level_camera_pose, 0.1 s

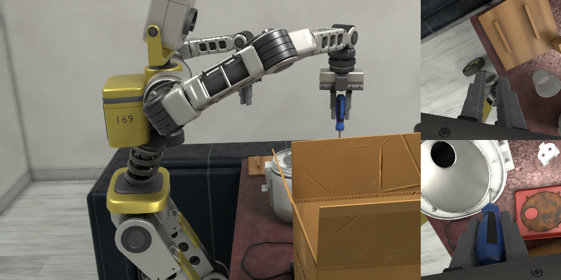R 314 496 1550, -3 100 1, 98 3 -20, 24. L 83 574 2014, -1 100 0, 72 0 -70, 15. Base. Camera 817, -2 33 94, 100 7 0
R578624638497600501598503480024 L521644753499600500572500430015 B500500500

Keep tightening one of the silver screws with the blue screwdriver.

R578624637498600501599502513000
